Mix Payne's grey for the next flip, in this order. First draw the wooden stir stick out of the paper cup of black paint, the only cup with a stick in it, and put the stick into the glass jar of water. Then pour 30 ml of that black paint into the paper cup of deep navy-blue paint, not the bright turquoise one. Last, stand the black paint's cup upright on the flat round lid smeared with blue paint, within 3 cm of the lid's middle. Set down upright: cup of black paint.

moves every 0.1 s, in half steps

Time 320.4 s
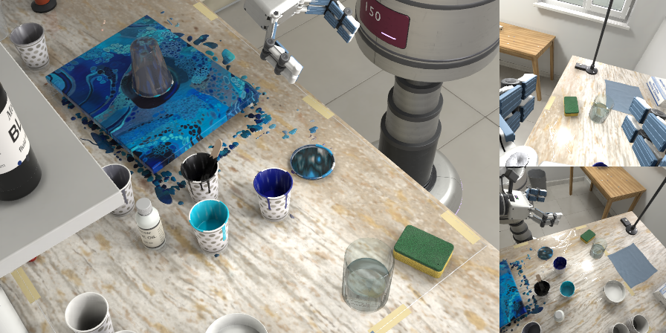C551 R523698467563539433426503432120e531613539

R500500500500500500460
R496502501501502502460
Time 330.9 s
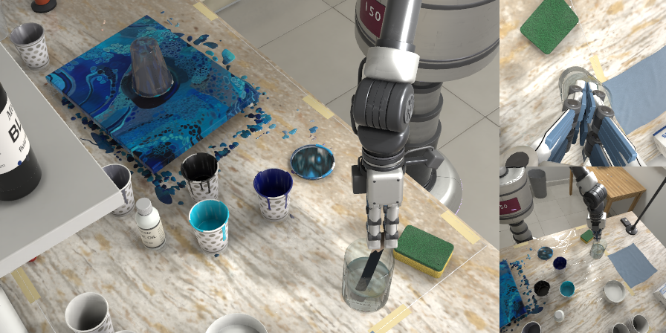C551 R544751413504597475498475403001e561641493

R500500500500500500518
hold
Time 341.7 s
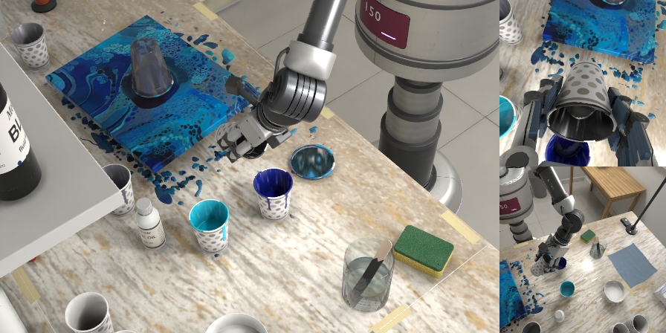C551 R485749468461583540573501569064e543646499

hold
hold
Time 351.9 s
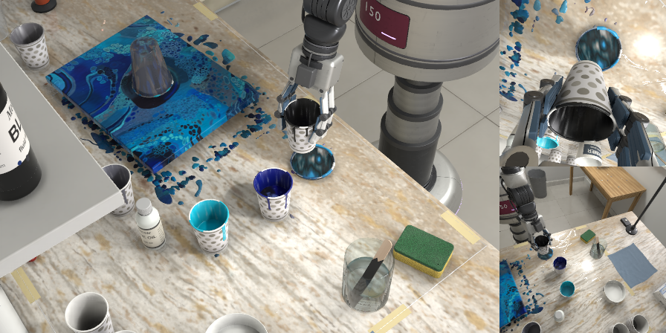C551 R514756482479594474584504445063e544617519

R523530513492514498500
R517528511496510499500
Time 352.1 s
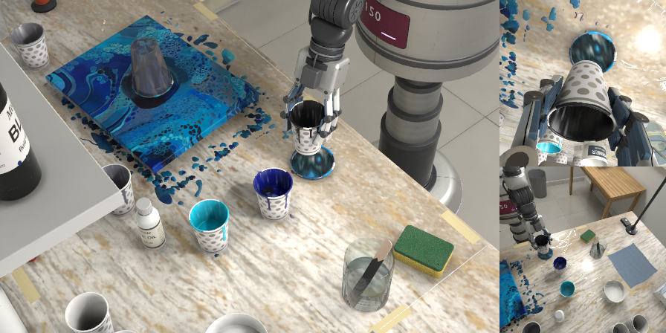C551 R517759483478594472581501441063e543619517

R512524508
R509518505
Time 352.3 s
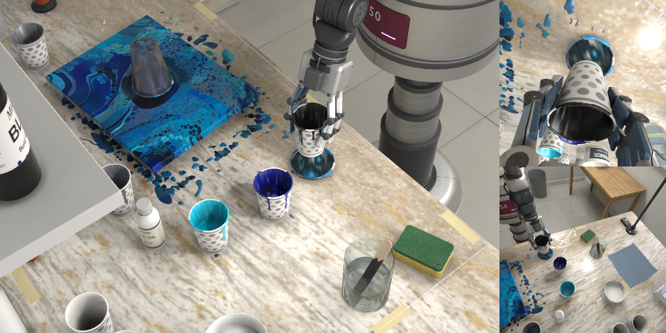C551 R518761484477593472579501439063e543621515

R505510504500500500500
hold
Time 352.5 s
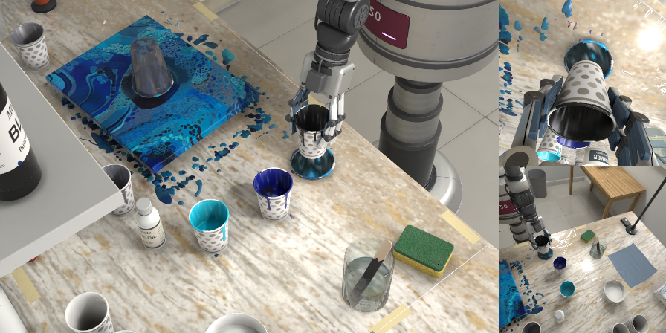C551 R519763484477593473579501439063e543622515

hold
hold
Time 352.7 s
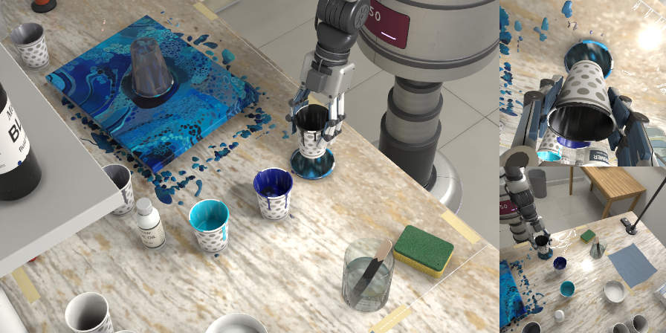C551 R519762484477593472579501439063e543622515

hold
hold
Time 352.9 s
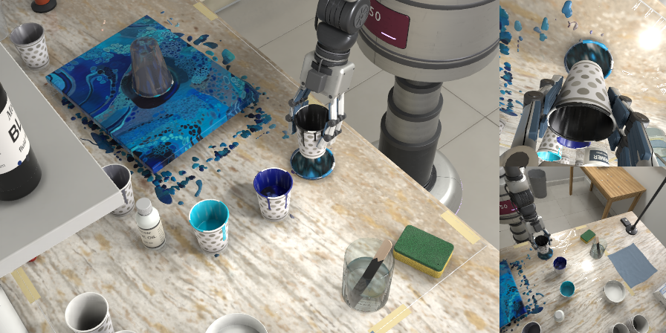C551 R519762484477593472579501439063e543622515

hold
hold
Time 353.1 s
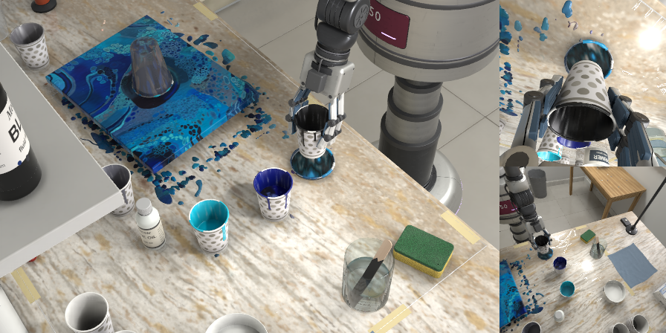C551 R519762484477593472579501439063e543622515

hold
hold
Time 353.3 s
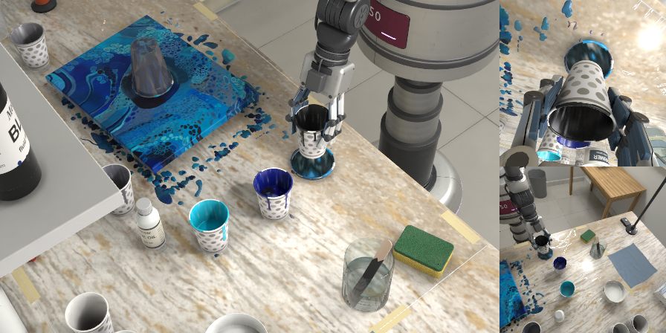C551 R518762484477593472579501439063e543622515

hold
hold
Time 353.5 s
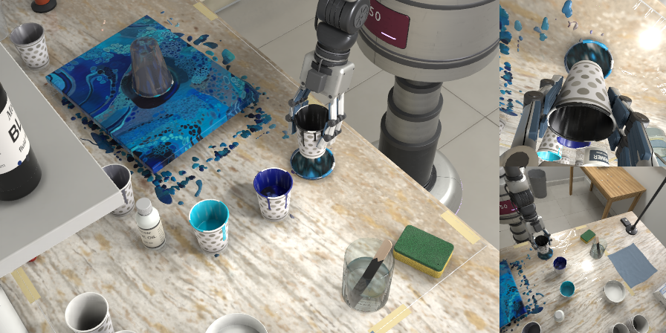C551 R518762484477593472579501439063e543622515

R501504498
R501512498
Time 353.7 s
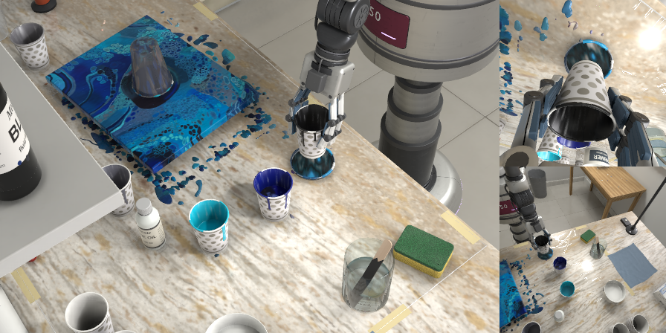C551 R519763484477593472579501439063e543622515

R499522498
R497528497
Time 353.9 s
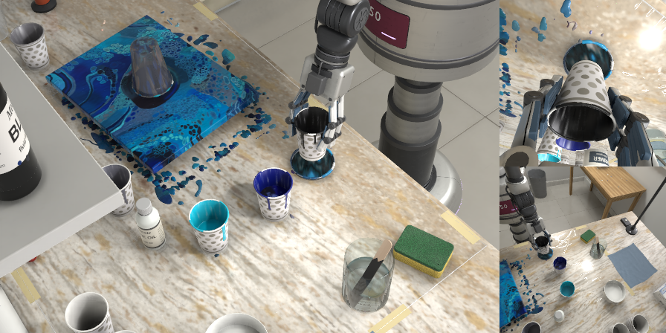C551 R518765484477593472579501439063e542624514

R497532497
R497532495
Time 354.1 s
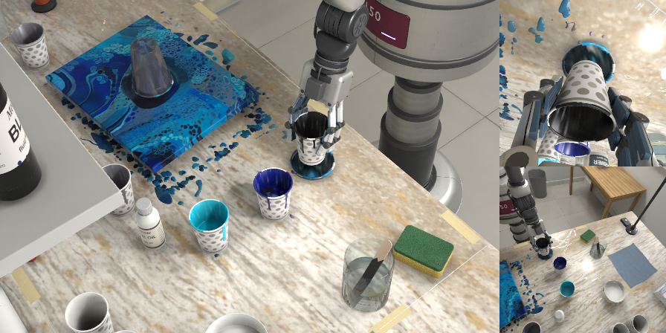C551 R518768483477593472579501439063e541627512

R501528498
R500520500
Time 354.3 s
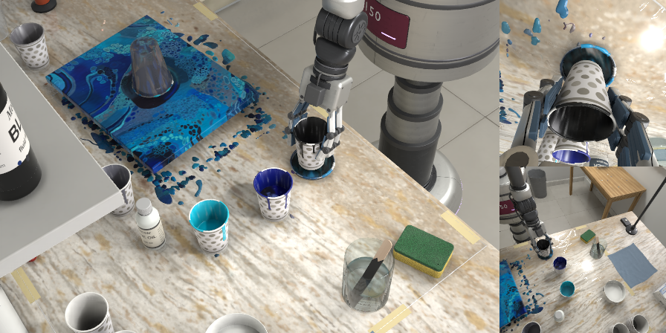C551 R518771483478593473579501439063e540630510

R500510500
R500506500
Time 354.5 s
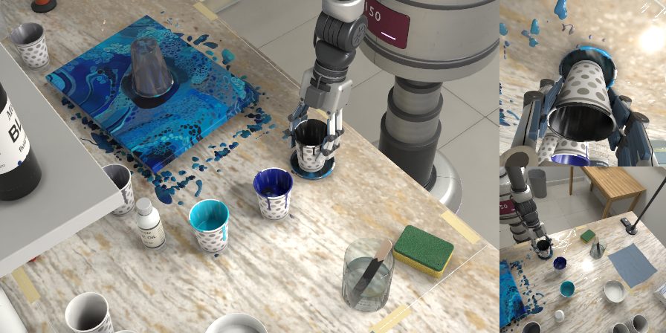C551 R518772483477593472579501439063e539631510

hold
hold
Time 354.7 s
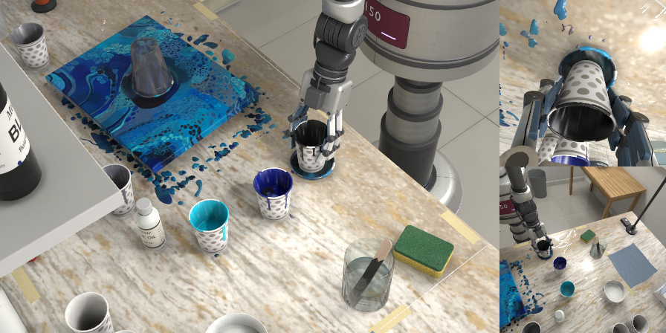C551 R518773483477593472579501439063e539631510

hold
hold
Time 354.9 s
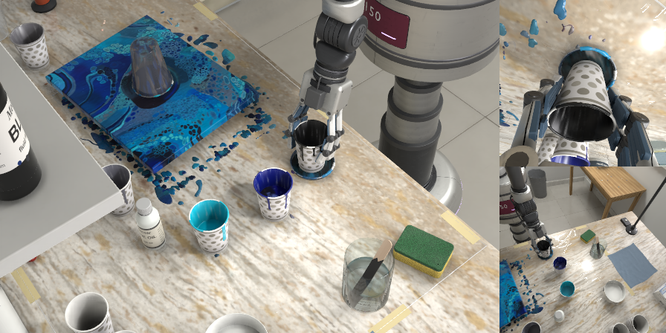C551 R518773483477593472579501439063e539631510

hold
hold
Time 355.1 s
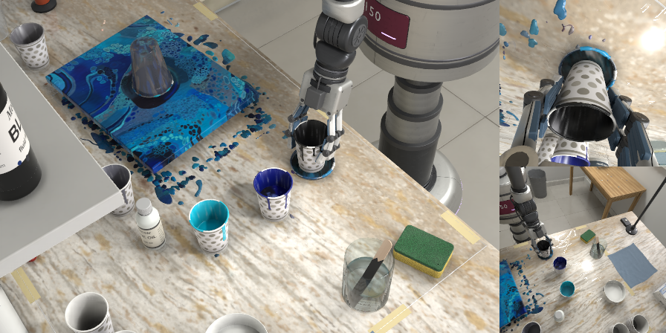C551 R518773483477593472579501439063e539631510

hold
R500500500500500500530
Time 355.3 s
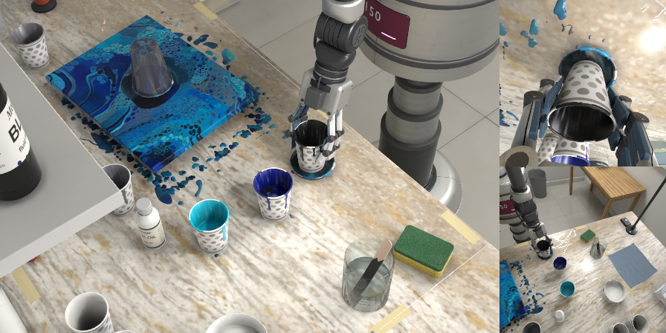C551 R518773483477593472579501439063e539631510

hold
hold
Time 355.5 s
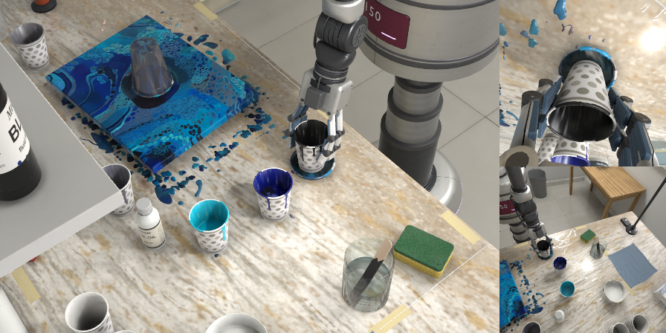C551 R518773483477593472579501439070e539631510

hold
hold
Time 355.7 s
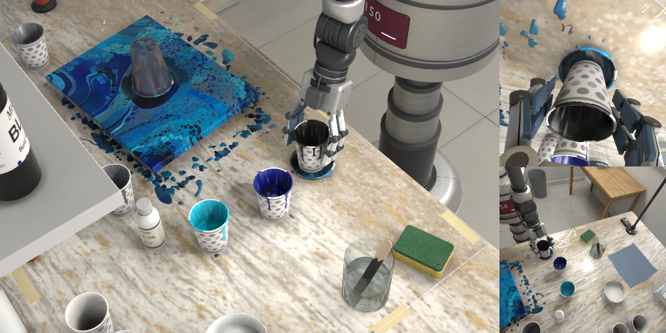C551 R518773483477593472579501439086e539631510

hold
hold
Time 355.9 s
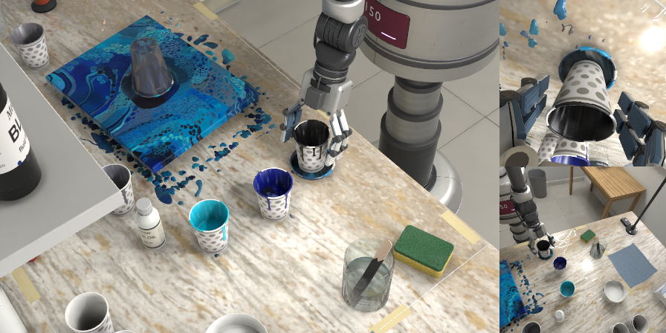C551 R518773483477593472579501439096e539631510

hold
R500498500
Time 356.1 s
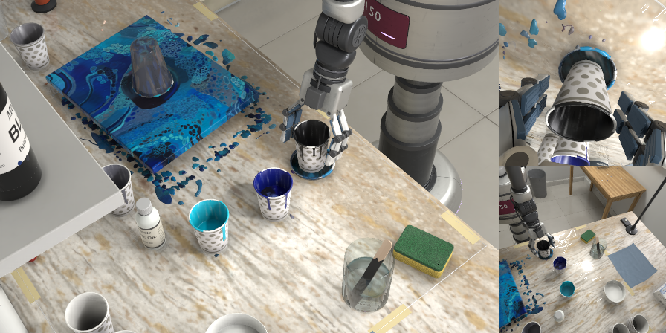C551 R518773483477593472579501439096e539631510

R500490500
R500478500
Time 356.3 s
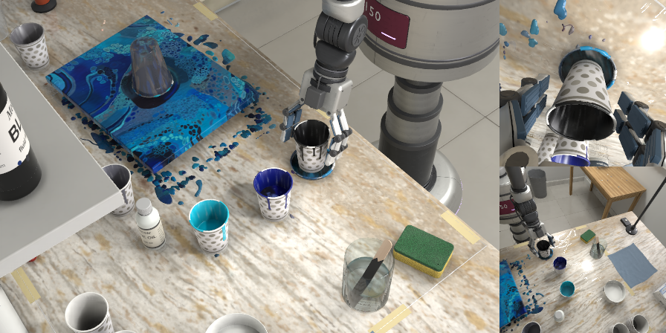C551 R518772483477593472579501439096e539630510

R500460500
R501442502
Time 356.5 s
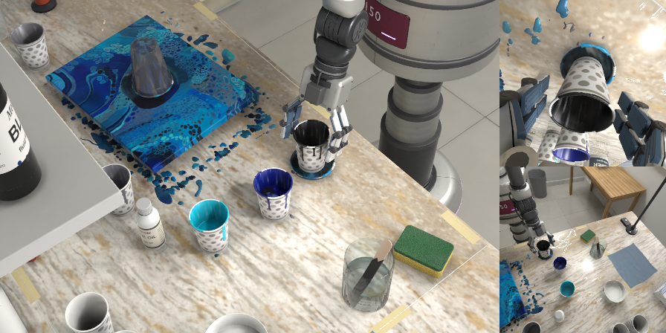C551 R518768483477593472579501439096e541627512

R505424506
R506416508
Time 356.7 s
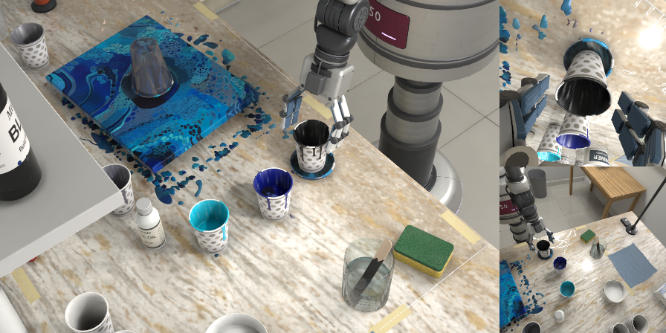C551 R518761484477593472579501439096e543621515

R509418511
R509430511
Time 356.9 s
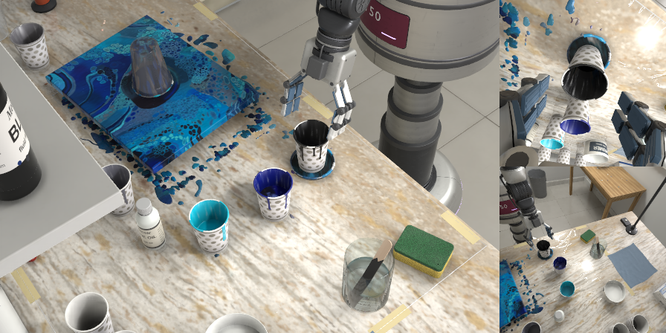C551 R519752485477593472579501439096e547613521

R507452511
R505470506
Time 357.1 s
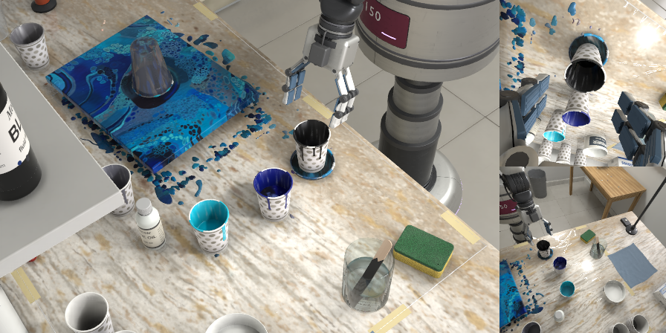C551 R520747486477593472579501439096e550609524

R501488502
hold
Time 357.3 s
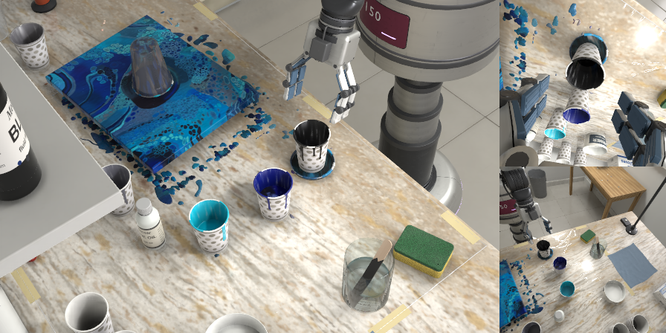C551 R520745486477593472579501439096e551608526

hold
R500500500
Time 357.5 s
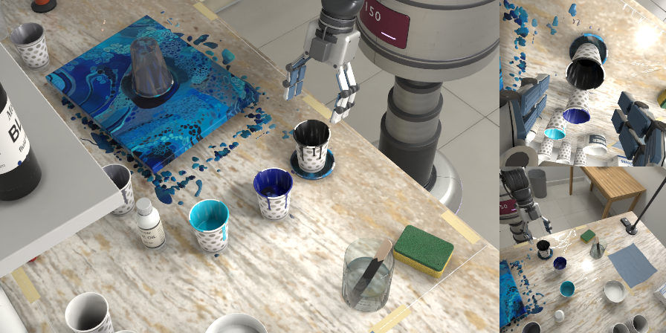C551 R520745486477593472579501439096e551608526

hold
hold
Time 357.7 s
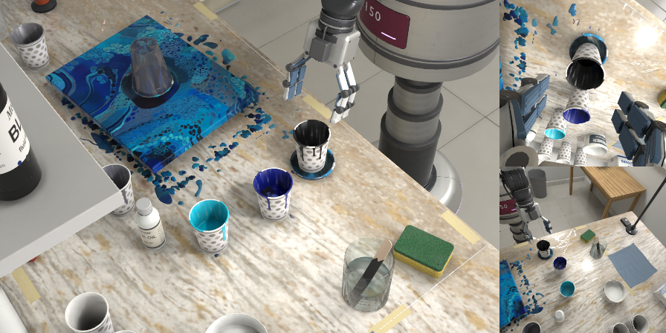C551 R520745486477593472579501439096e551608526

hold
hold
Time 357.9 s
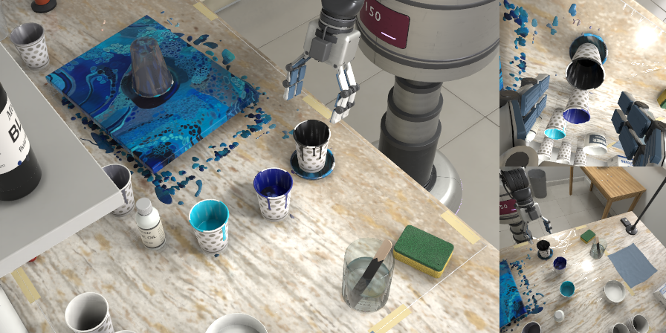C551 R520745486477593472579501439096e551608526

hold
hold
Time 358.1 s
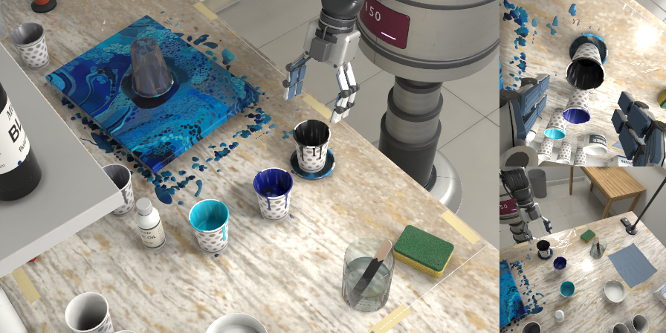C551 R520745486477593472579501439096e551608526

hold
hold
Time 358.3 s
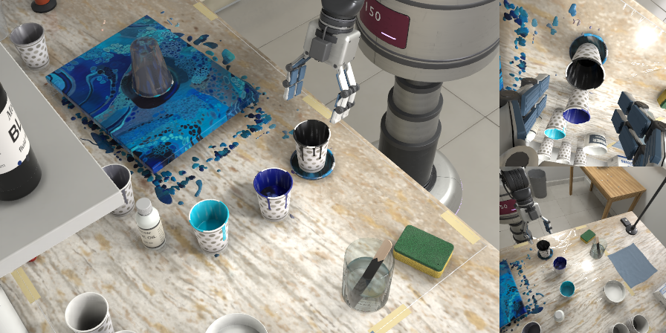C551 R520745486477593472579501439096e551608526

hold
hold
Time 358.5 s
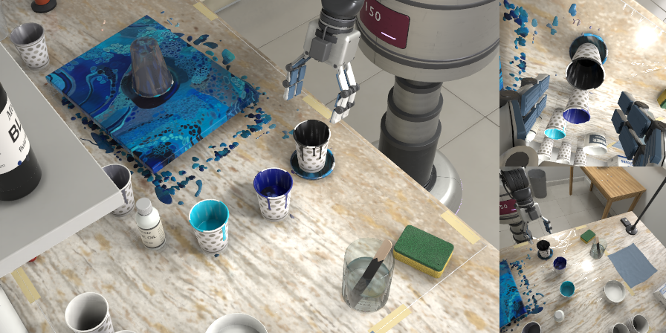C551 R520745486477593472579501439096e551608526

hold
hold
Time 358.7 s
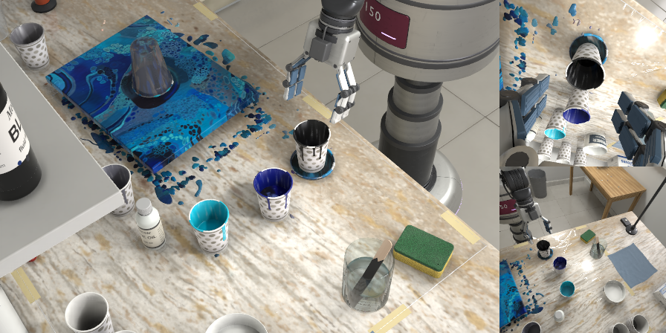C551 R520745486477593472579501439096e551608526

done
